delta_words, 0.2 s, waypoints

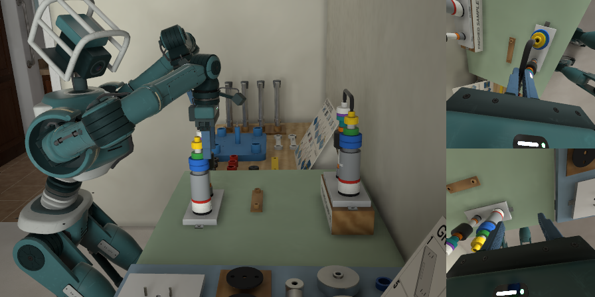R -51 342 1113, -1 100 1, -10 1 -99, 70. L -80 272 1311, 30 95 -3, -95 30 9, 10. Base. Camera 596, -1 29 96, 100 5 0

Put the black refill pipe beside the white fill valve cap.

R right 0 L left 3 down 17 near 1 tipaway 0 close 9 B500500500
